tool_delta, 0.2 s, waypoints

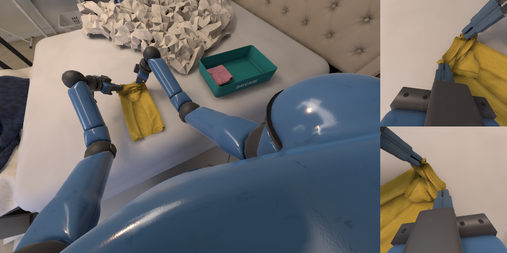R -305 533 594, -59 80 14, 3 -16 99, 4. L -410 534 540, 25 77 59, 79 19 -59, 3. Base. Camera 606, 0 88 47, 100 0 0

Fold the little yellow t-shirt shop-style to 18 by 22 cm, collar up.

R508502490500500501501 L508498490500500499498 B500500500
